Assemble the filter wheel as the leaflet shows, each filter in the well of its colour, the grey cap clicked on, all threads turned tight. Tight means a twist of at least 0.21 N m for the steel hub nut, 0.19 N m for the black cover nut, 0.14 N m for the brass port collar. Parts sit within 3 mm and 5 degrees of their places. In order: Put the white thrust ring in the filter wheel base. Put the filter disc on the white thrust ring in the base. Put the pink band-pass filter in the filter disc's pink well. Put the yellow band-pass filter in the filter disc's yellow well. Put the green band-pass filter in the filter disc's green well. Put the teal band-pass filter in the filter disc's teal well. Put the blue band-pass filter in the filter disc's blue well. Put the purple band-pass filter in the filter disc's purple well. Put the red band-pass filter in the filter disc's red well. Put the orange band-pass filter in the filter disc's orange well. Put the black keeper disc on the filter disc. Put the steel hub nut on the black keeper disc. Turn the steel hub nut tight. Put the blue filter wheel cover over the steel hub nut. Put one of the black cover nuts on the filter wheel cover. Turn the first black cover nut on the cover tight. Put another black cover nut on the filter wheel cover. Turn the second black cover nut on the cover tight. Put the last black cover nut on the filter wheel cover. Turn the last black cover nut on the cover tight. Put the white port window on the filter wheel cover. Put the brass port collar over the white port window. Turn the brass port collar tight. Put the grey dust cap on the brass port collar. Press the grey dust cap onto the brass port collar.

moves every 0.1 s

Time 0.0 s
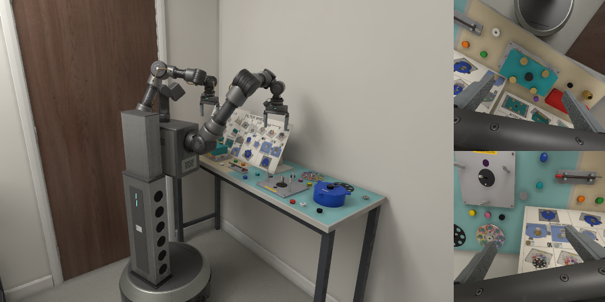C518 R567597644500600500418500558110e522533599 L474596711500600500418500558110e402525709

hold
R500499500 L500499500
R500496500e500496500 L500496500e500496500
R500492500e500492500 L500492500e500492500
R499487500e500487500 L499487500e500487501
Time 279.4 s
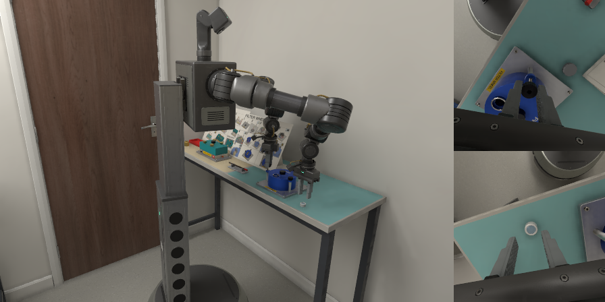C518 R587650548500600499448501585039e590550496 L555638609499600500548500588024e551543663

hold
hold
L499500501
L497500502
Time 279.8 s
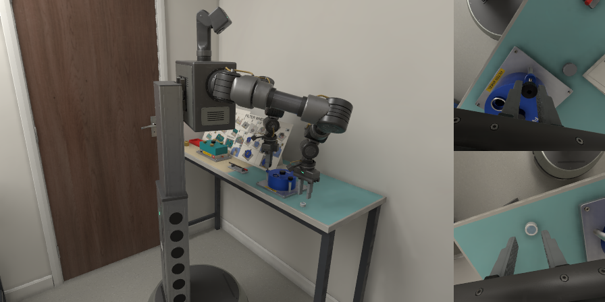C518 R587650547500600499448501585039e590550496 L555638609500600500548500588024e551544663

L497501503
L498503502
L499504501
L499505500
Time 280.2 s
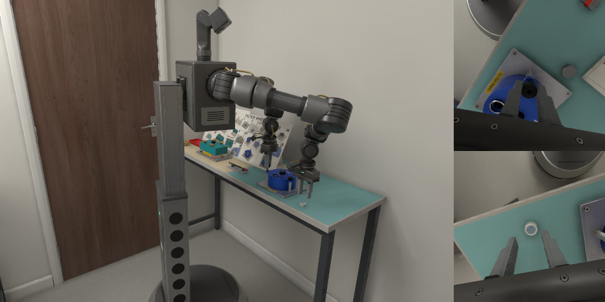C518 R587650547500600499448501585039e590550496 L554639609500600500548500588024e551544664

L500505500
L500506500
L500505500
L500505500
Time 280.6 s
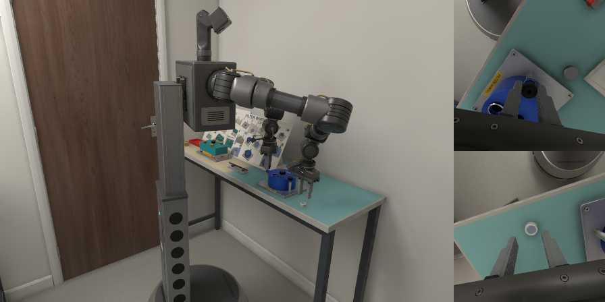C518 R587650547500600499448501585039e590550496 L554641609500600500548500588024e550546664

L500504500
hold
hold
L499501500500521499500
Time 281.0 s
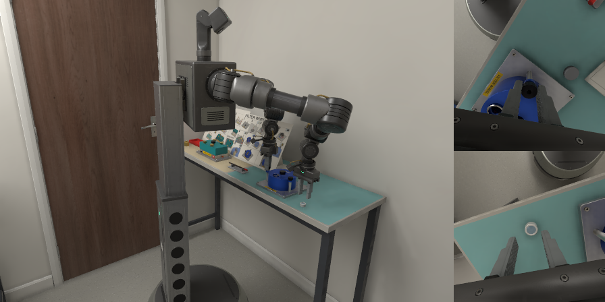C518 R587650547500600499448501585039e590550496 L554642609500600500548500588024e550547663

L499501500500543499500e503488494
L499501500500557500500
L499501500500558500500
L499501500500558500500
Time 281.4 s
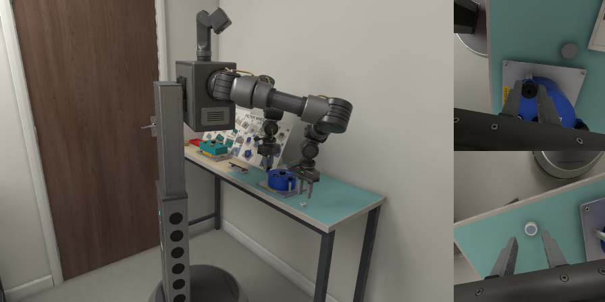C518 R587650547500600499448501585039e590550496 L554642609500600500591500542024e551542662

L499501500500559500500e503485490
L499501500501559500500
L498501500501559500500e501493494
L498501500500558500500
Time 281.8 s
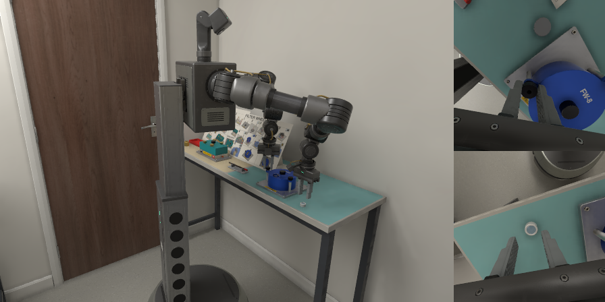C518 R587650547500600499448501585039e590550495 L555642610500600500594500466024e552537659

L498501500500558500500e500499499
L498501500500559500500e500502500
L498501500500560500500
L497501500500560500500e500502500
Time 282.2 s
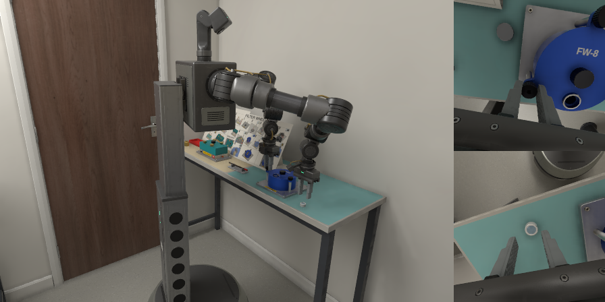C518 R587650547500600499448501585039e590550495 L555642609500600500543500410024e552537659

L497501500500559500500
L497501500500558500500e499507503
L497501501501558501500
L497501501501559501500e499505502
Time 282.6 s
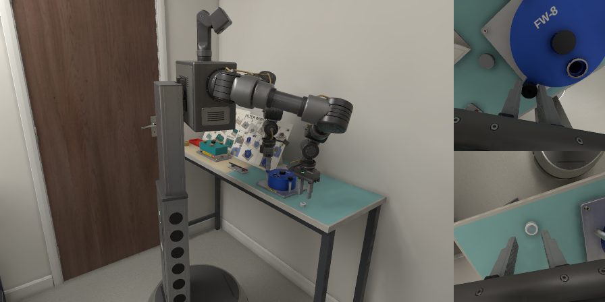C518 R587650547500600499448501585039e590550496 L555642609501600500467500405024e552537659

L497501501501559501500
L497501501500558500500e500500501
L498501501500559500500e500501501
L498501502501559500500
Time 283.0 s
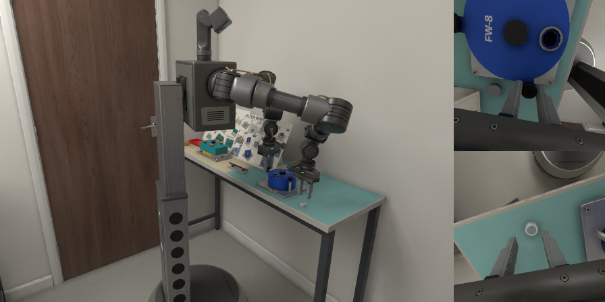C518 R587650547500600499448501585039e590550496 L555642609500600500410500456024e552537659

L498501502501559500500e500502499
L498501502501558500500
L498501502501557500500e500501500
L498500502501545500500e499506503
